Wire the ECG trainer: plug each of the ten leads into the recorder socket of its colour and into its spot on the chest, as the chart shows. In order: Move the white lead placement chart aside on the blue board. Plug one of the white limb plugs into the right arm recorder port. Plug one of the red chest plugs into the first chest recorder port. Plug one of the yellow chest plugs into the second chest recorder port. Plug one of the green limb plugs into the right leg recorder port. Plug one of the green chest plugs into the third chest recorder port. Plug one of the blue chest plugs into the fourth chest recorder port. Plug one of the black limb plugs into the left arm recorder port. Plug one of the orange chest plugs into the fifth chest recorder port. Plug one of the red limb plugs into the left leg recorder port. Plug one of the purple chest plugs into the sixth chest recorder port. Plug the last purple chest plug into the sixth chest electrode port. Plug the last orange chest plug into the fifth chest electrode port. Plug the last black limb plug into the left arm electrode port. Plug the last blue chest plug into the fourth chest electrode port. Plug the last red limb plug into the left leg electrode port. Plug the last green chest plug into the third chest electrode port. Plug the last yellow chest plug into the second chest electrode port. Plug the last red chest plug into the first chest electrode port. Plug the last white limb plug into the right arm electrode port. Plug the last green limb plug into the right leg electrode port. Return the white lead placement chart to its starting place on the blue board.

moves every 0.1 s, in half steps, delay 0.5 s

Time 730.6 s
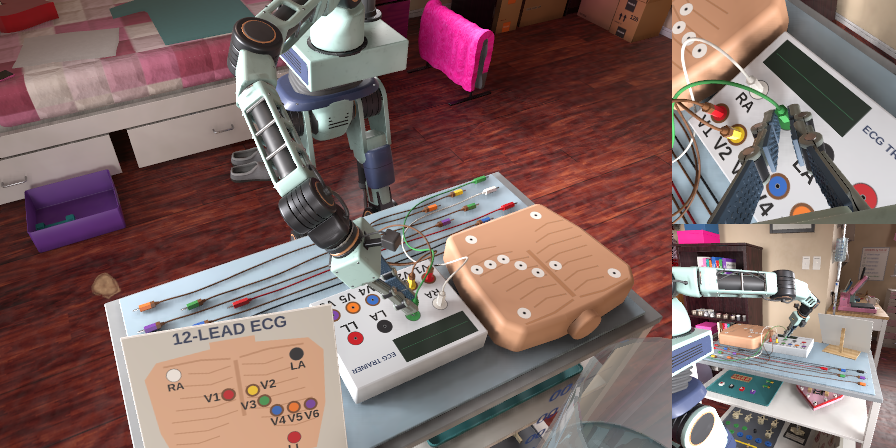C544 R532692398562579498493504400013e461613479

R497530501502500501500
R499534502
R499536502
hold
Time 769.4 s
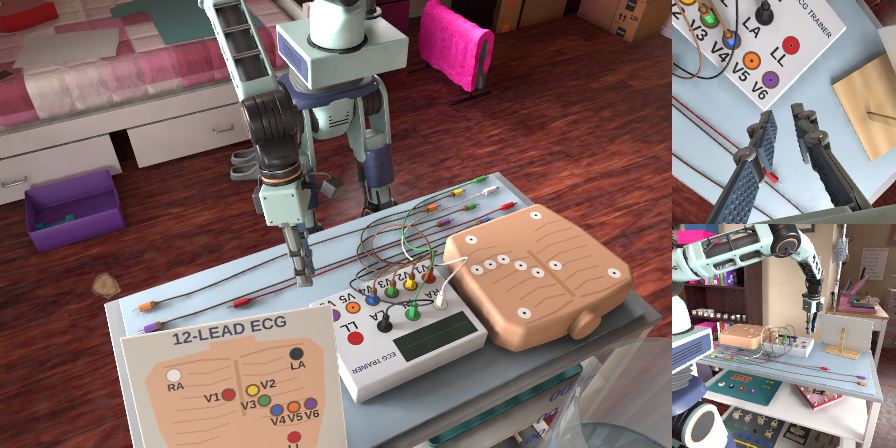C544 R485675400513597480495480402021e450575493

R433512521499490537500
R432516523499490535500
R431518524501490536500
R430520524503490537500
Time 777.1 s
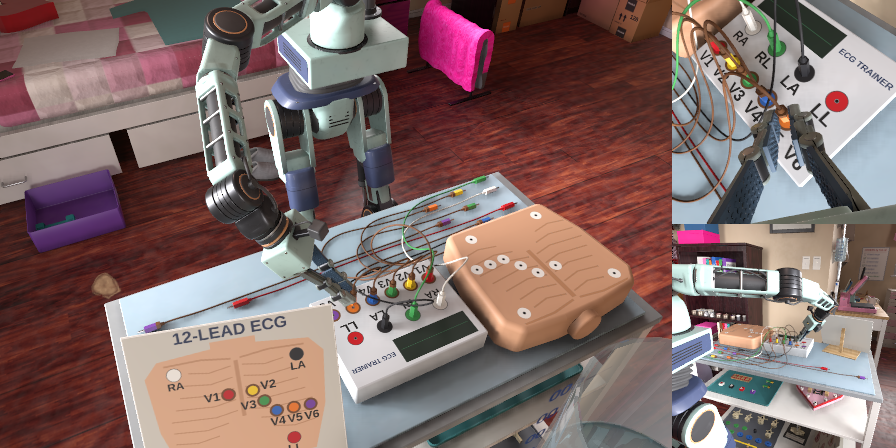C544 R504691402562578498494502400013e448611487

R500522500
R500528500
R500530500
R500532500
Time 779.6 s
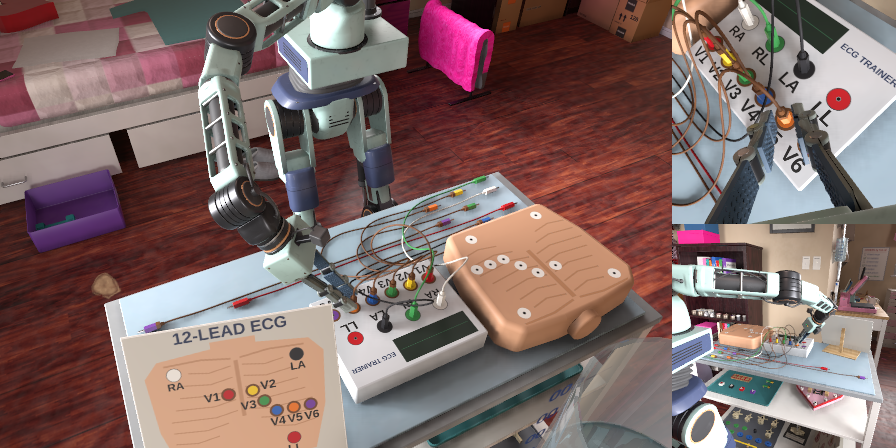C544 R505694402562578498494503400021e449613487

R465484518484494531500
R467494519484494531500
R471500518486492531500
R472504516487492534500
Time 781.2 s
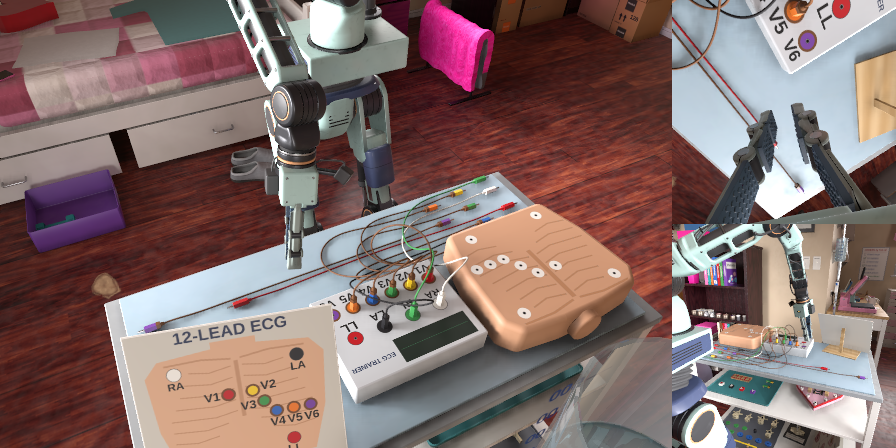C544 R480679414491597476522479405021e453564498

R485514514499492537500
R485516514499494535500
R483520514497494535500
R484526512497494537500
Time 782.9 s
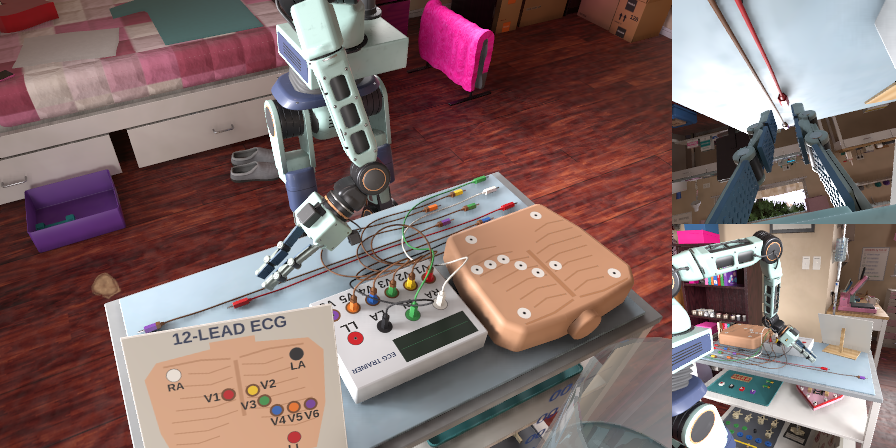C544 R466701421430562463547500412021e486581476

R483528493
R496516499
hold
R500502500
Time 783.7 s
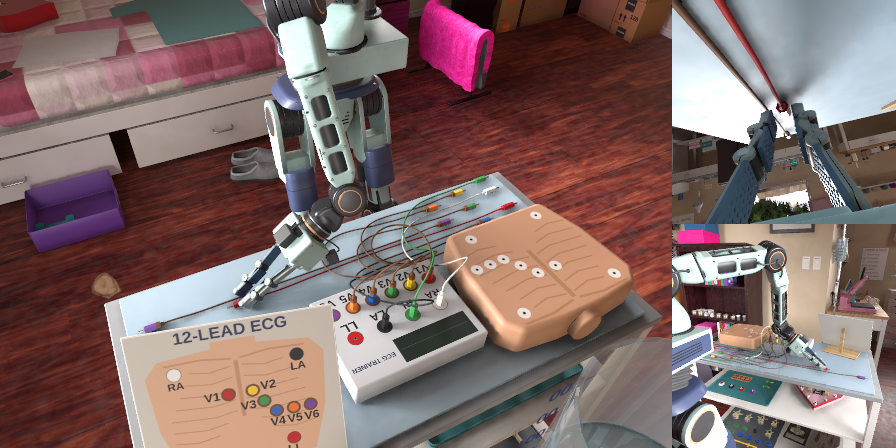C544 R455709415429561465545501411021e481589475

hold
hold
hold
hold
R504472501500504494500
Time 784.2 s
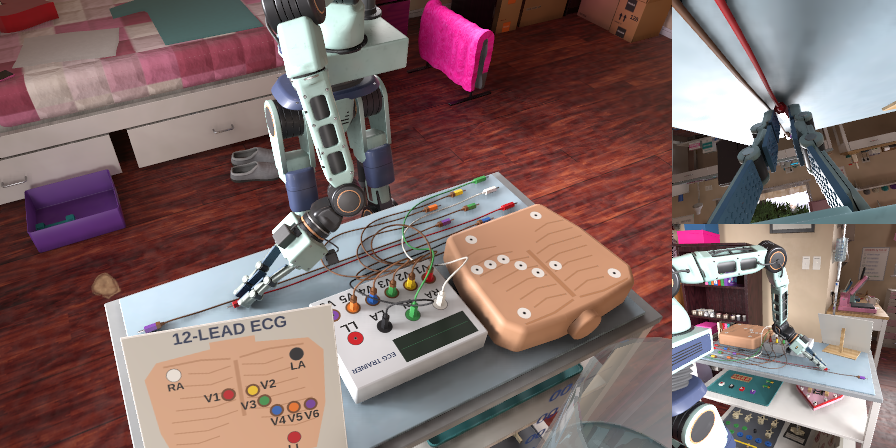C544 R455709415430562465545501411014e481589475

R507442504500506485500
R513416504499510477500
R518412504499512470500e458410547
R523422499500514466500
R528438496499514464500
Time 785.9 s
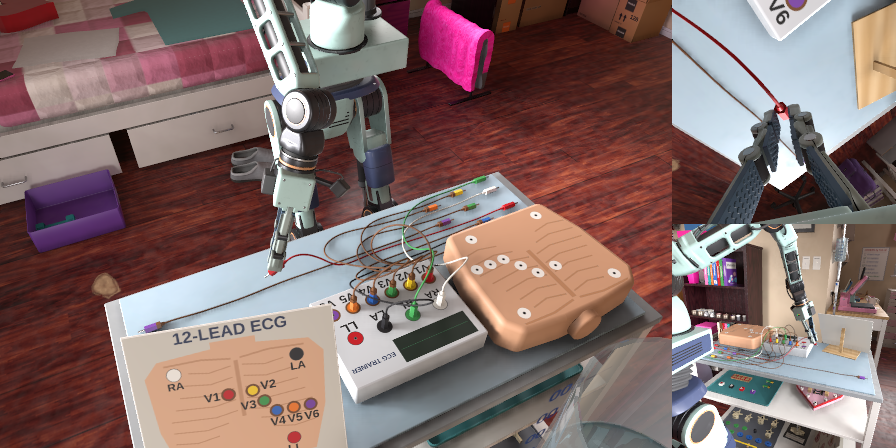C544 R473680413479594472511474404013e459560496

R536492474503514463500
R535494469503514463500
R535496463505512464500
R532498458507512464500
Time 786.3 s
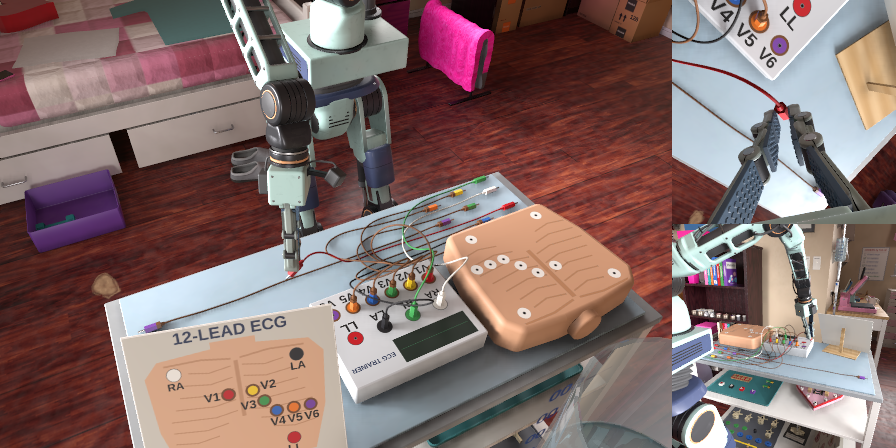C544 R481677409502596471493471404013e450565499

R533504454511512464500
R536512453511512466500
R541532450510512468500
R544550453509510471500
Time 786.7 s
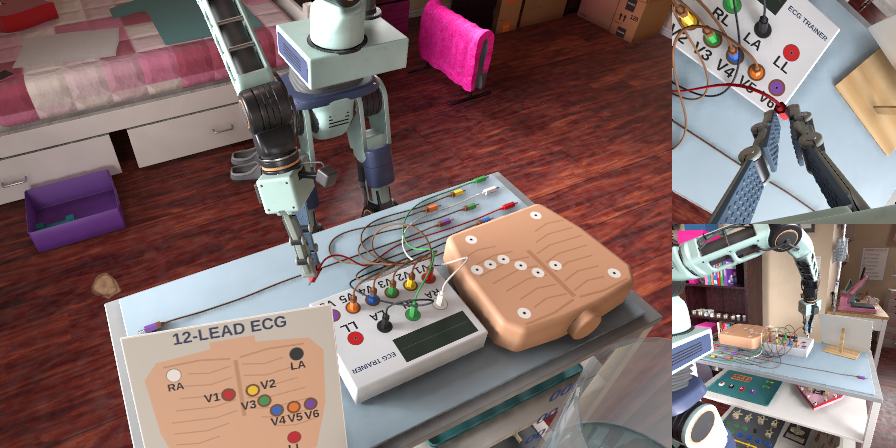C544 R490674404525593472476478405013e442575499

R538560466505506483500
R524554483
R510532495498502499500
hold
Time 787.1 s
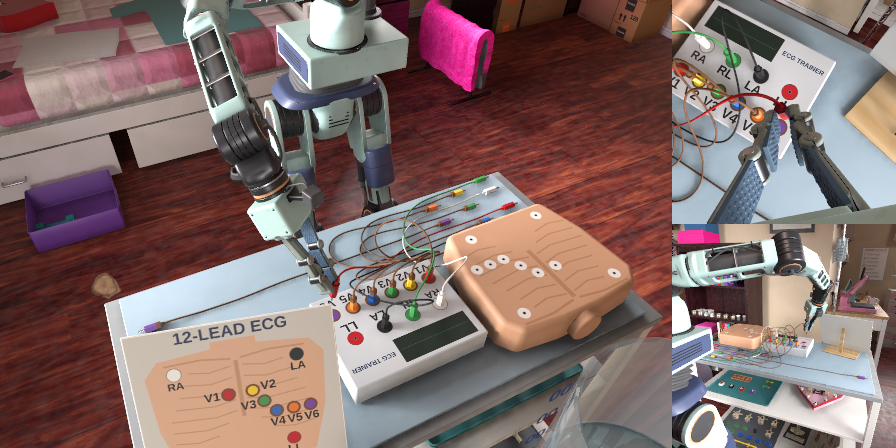C544 R497675394547585476464494407013e442592493

hold
hold
R500508500502500501500
R498516499504500499500
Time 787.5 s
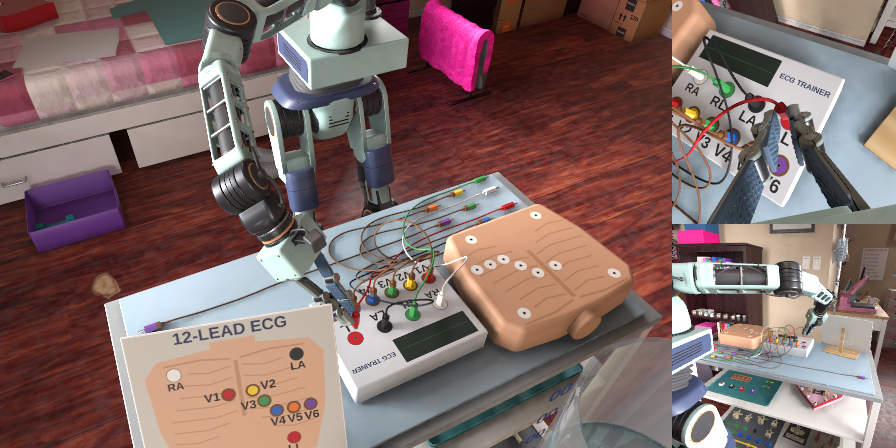C544 R505686387557579478460504408013e450607486

R500518500
R500514500
R502512501
R500512500
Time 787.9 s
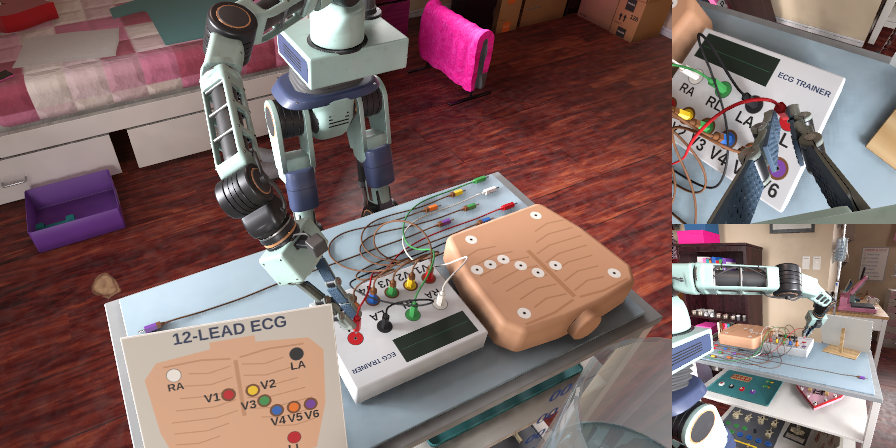C544 R505688387557579477459503409013e449608486

R501512498
R500510500
R500508500
hold
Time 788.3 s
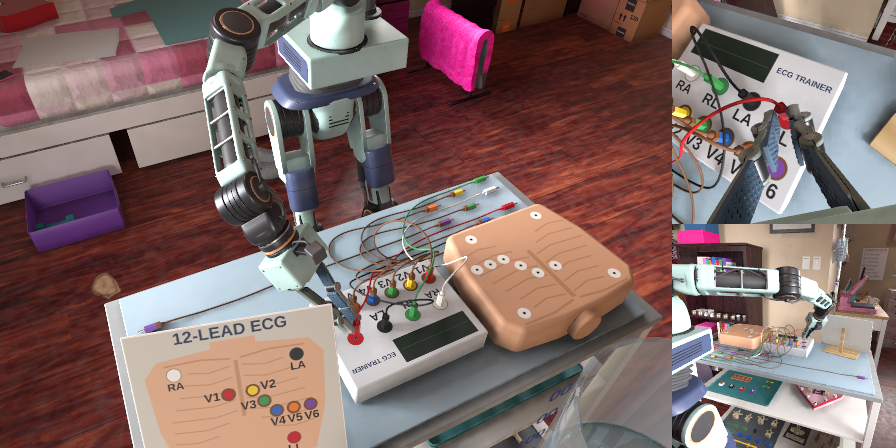C544 R505691387558579479459505409013e451611485

hold
hold
R500514500
R500522500
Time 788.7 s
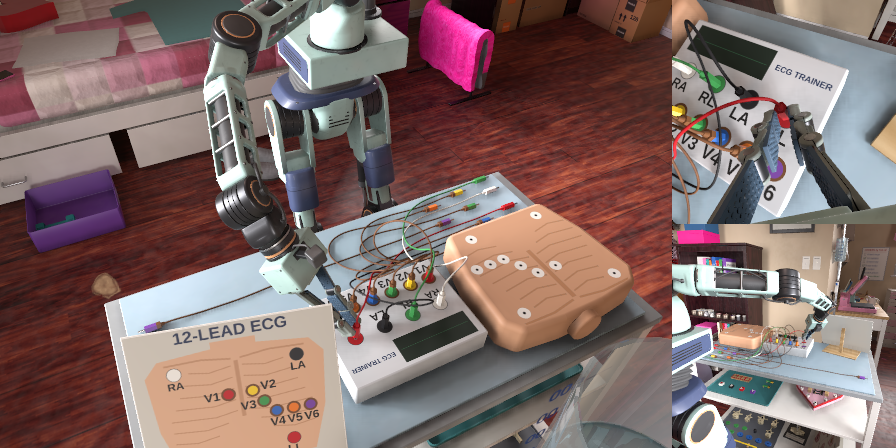C544 R505693387558579478459505409013e451612485

R500528500
R499530502
R499534502
R497530501
hold
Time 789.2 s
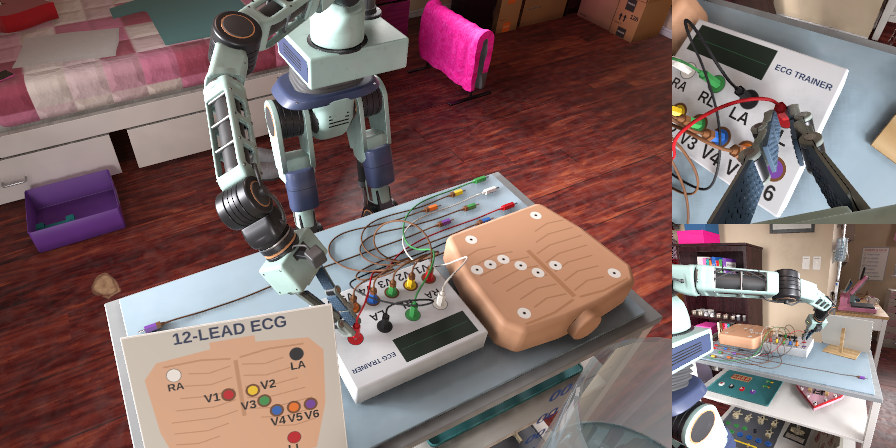C544 R505693387558579478460505409013e451613485

R500528500
R500520500
R502512501
R503504499
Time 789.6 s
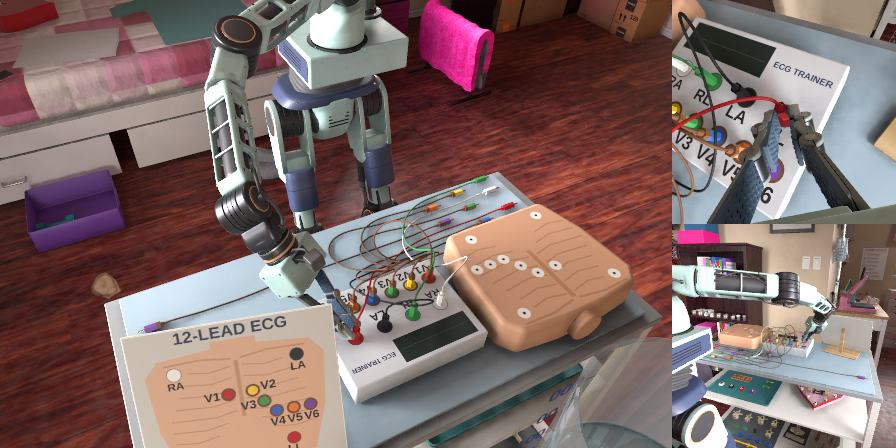C544 R505695387559577477459504409013e451615485

R503500499
R503498499
hold
hold
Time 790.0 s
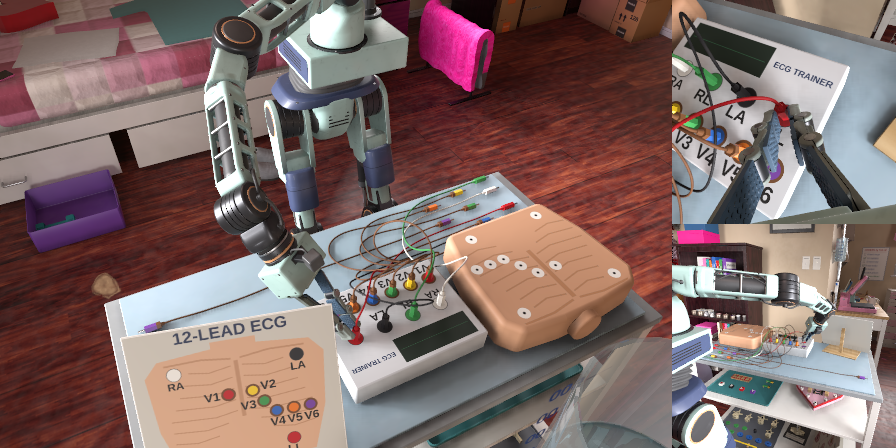C544 R505695387559577478460504409013e451615485

R502498501500500500510
R502498501500500500508
hold
hold
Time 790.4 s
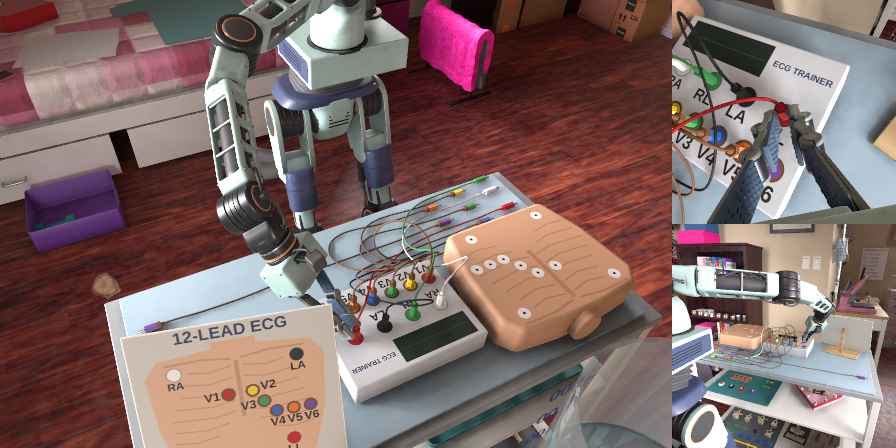C544 R505695386558579479459505409013e452613485

hold
hold
R491474503
R479444506
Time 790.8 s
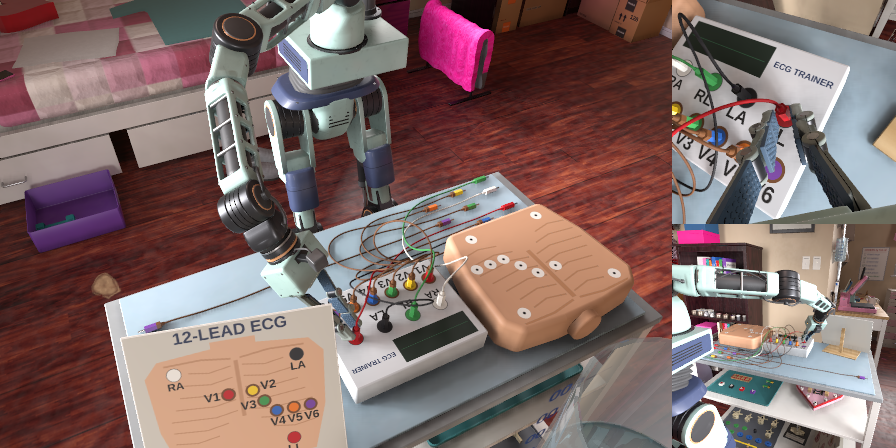C544 R505695387557579478459505409021e452613485

R465420510498498506500
R455416515498494514500
R451436516497492524500
R447462515494490532500
R452484514493488536500
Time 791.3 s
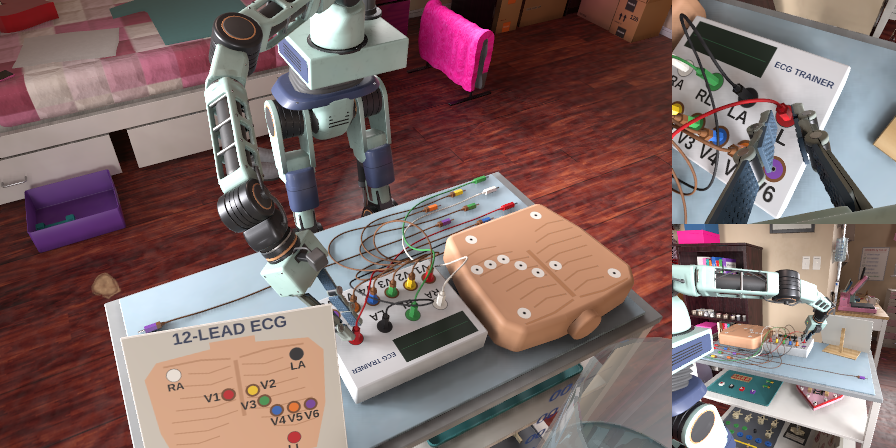C544 R505693387558579479459505409021e451612485

R452496512493488536500
R453500510493488536500
R453500510493488536500
R455500511495488536500
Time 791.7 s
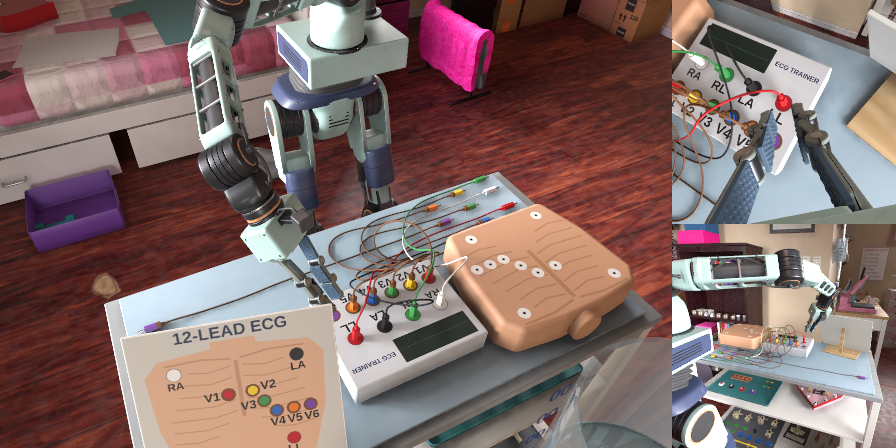C544 R495677389550584478462499407021e446597489

R455500511495486536500e515460505
R455502511495486536500e515464505
R452504512497488537500e518466504
R452506514497488537500e523466501
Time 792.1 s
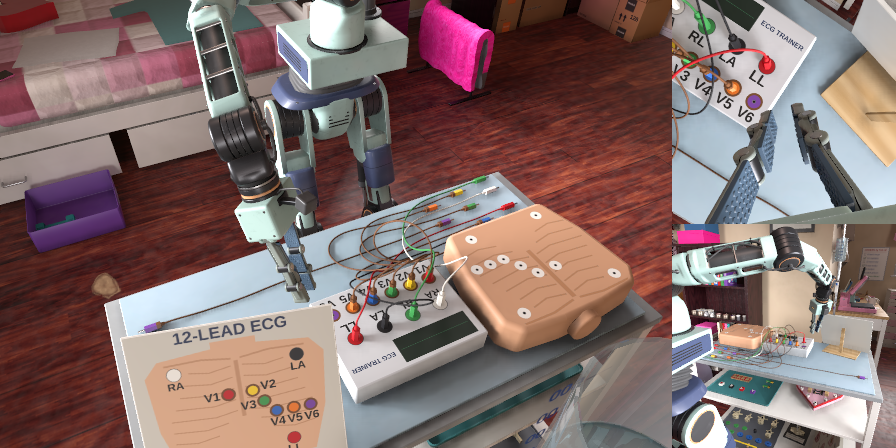C544 R485675392528593476473484405021e447585491

R449508515499486537500
R449510515499486537500
R450510513501488536500
R449512515503488537500
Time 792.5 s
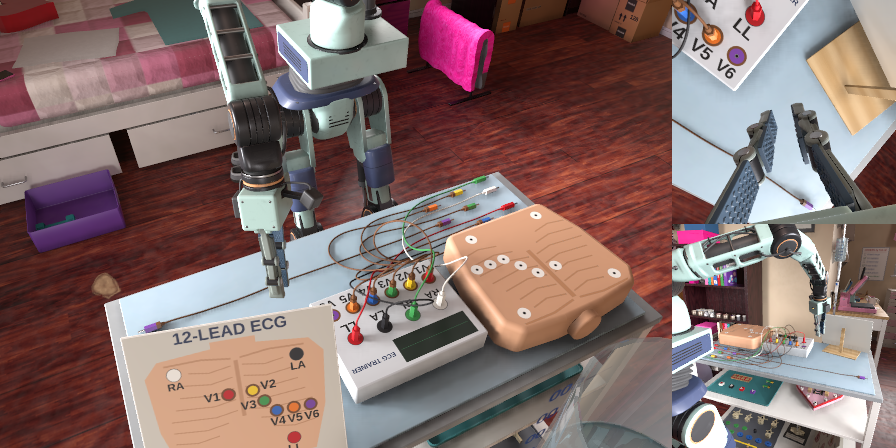C544 R474675395505596474488474404021e450576493

R446514517503488537500
R446516517503486537500
R446518517506486535500
R446520517506488535500
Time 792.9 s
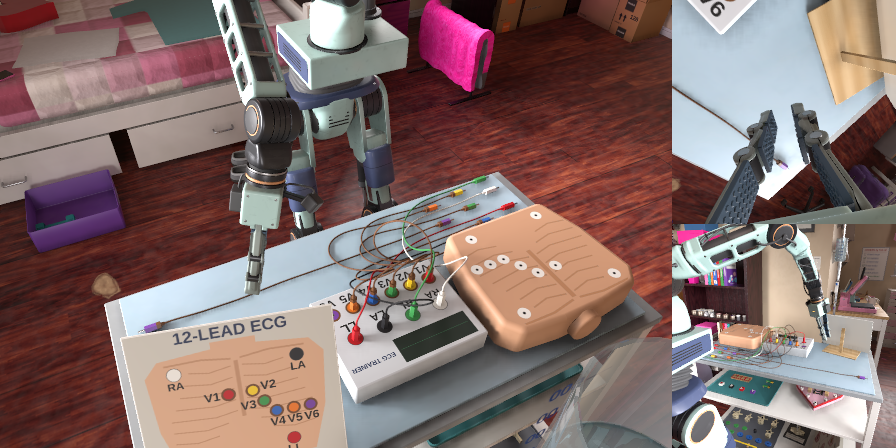C544 R463677398481594471506471404021e455570493

R446520517506488535500
R446522517505488537500
R444530518505488537500
R441550513506488533500e507552473
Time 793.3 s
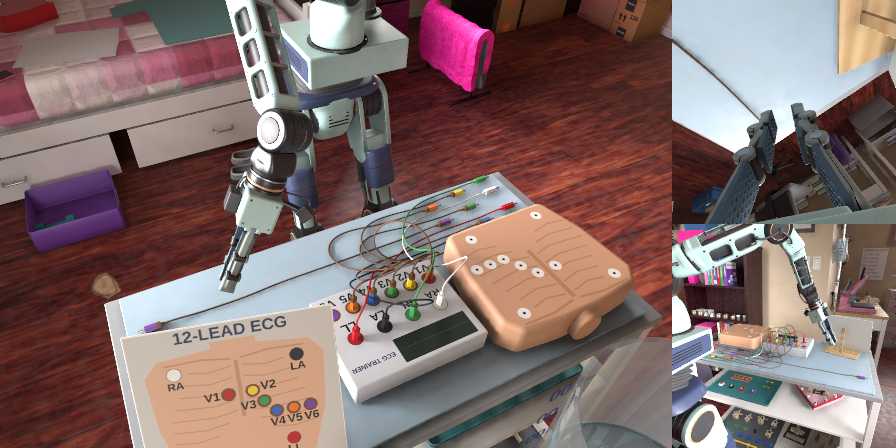C544 R452680401459586469522477405021e460567491

R445568508506490529500
R460570502503494518500
R478556497
R490532499499500502500
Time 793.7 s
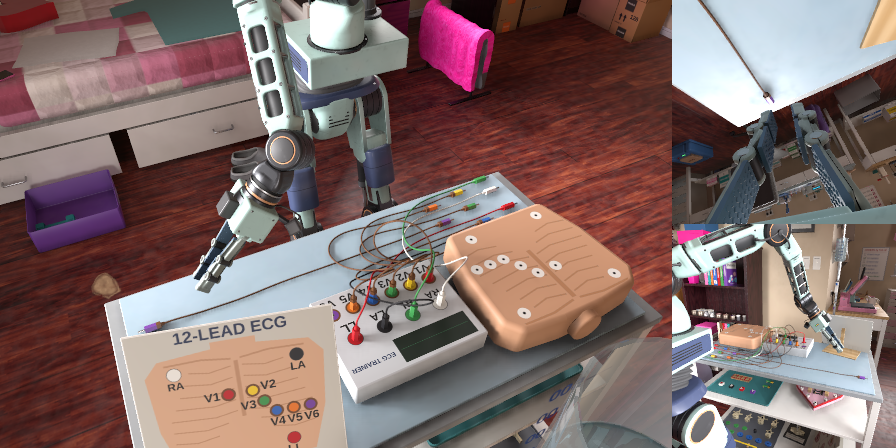C544 R440684405441574468536489407021e465570487

R498512499
hold
hold
R482506492
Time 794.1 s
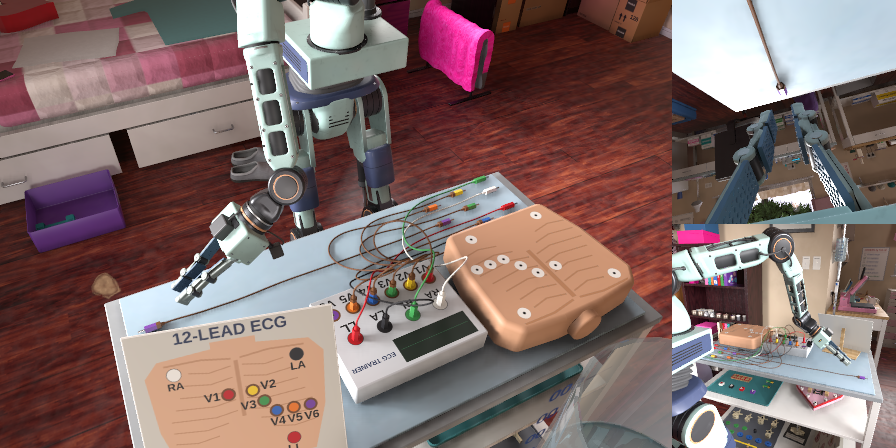C544 R428697406429562466544500410021e467582481

R464514482
R449524475501502498500
R449528475
R464532482
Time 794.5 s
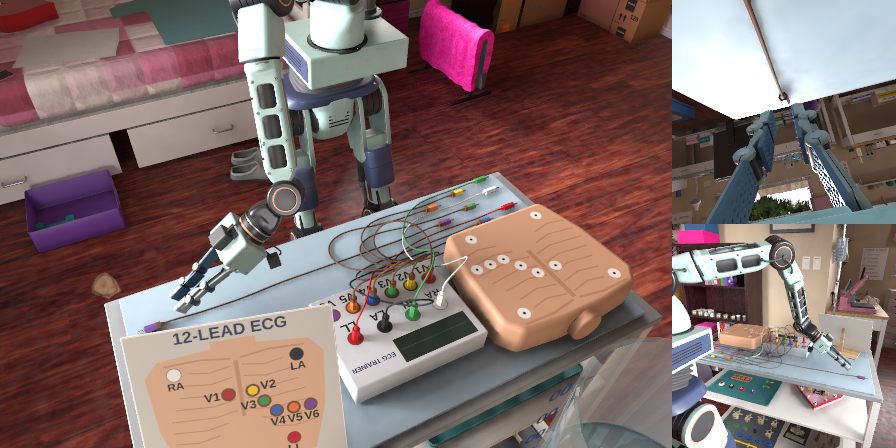C544 R427701406429561465544501410021e467586480

R484532491
R495520496
hold
hold
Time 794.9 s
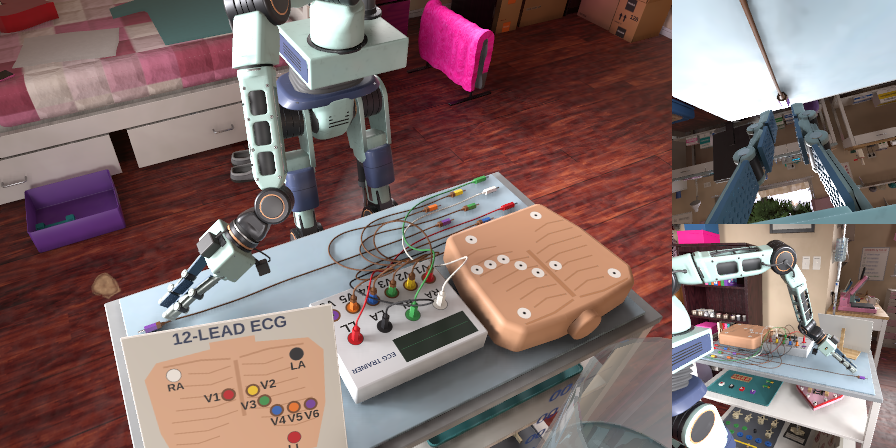C544 R421704403429562466543501410021e464591480

R500500500500500500479
hold
hold
hold
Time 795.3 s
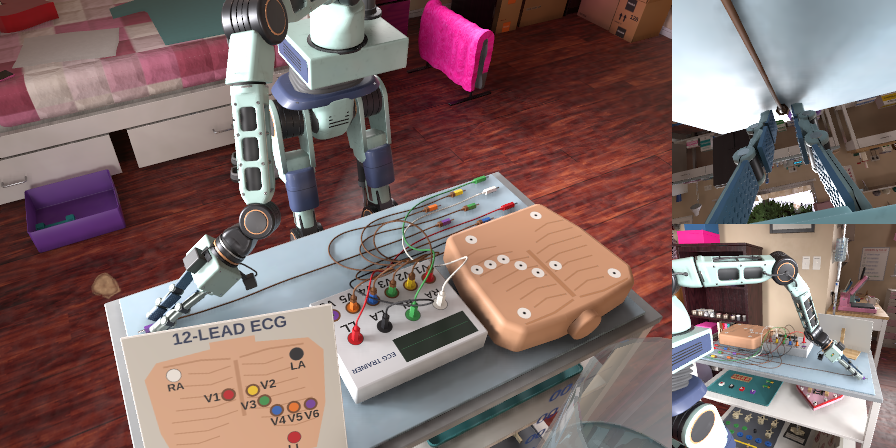C544 R415710400429562466543500410021e463598479

hold
hold
hold
hold
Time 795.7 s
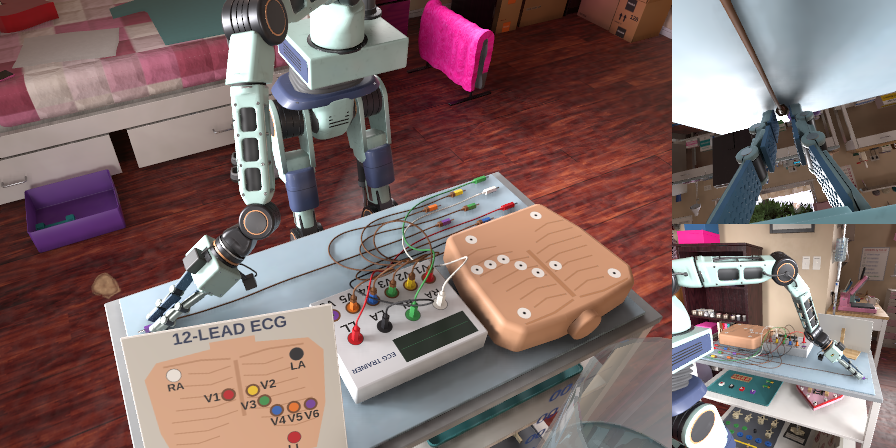C544 R415710400429562466543500410014e463598479

R503472503500502494500
R507442504502504486500
R515416505503508478500
R527408507503510471500
R542412507502510467500
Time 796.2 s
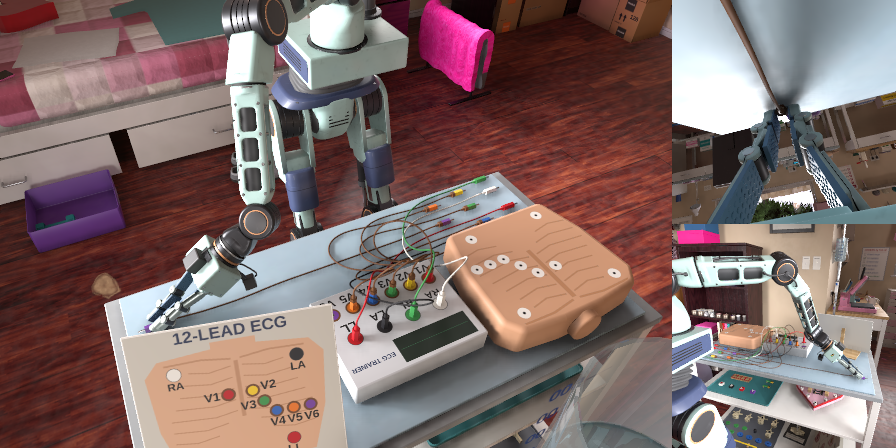C544 R415710400429562466543500410013e463598479

R555424505501510463500
R566442504499510462500e474454536
R575454503499510462500e475468532
R577462503499510462500e477478526
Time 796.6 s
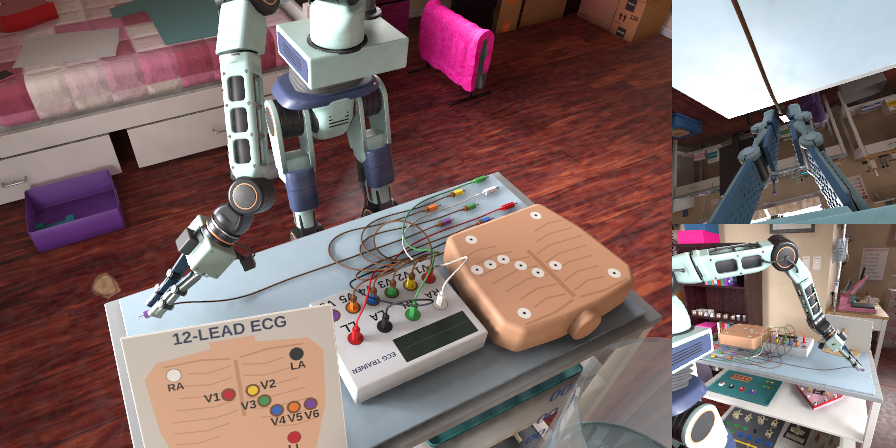C544 R418697401435570469539496408013e460587483

R581464503499510462500e480482525
R580468504498510461500e478486522
R580468504498510461500e478490522
R577468503499512462500e477496520
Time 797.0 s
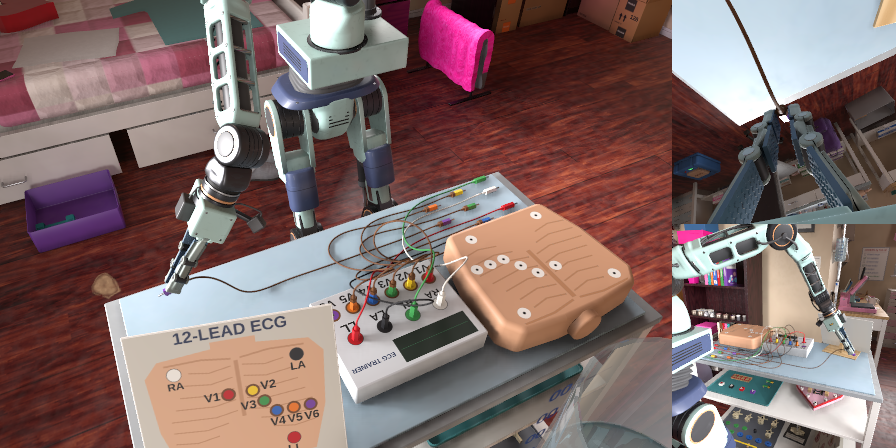C544 R430682402454585473530487406013e455572491

R577472501499510462500e476504516
R575476501499510462500e475510513
R571480501501510463500
R566482498503510463500
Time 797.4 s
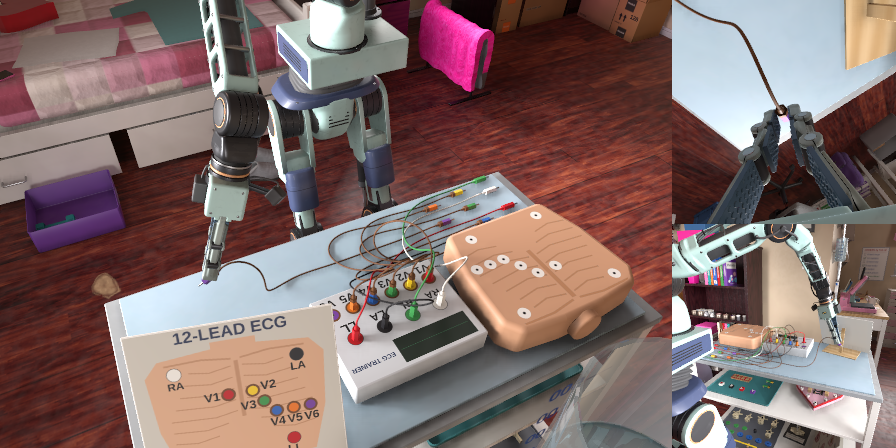C544 R447674403477594475518479404013e451567497

R564490497506510462500
R558496495506510462500
R552502494507510464500
R544512493509510465500
